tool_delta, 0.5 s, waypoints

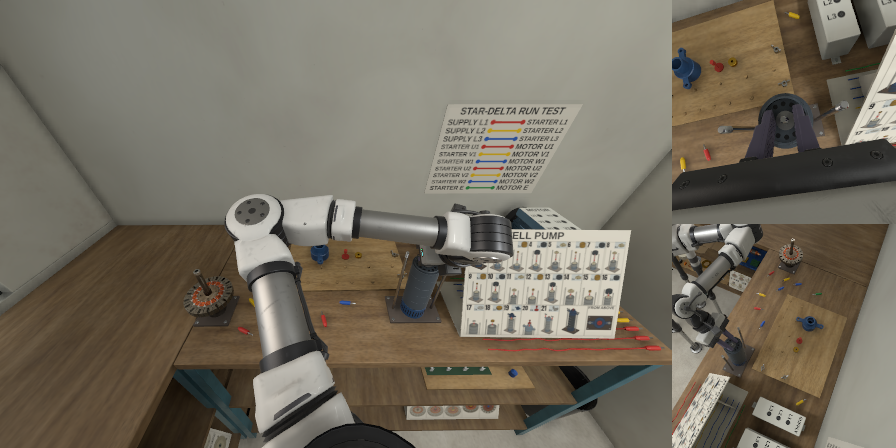R 234 408 400, -1 81 59, 100 0 1, 23. Base. Camera 624, 0 59 80, 100 0 0

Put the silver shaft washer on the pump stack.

R510498498501500501515 B500500500
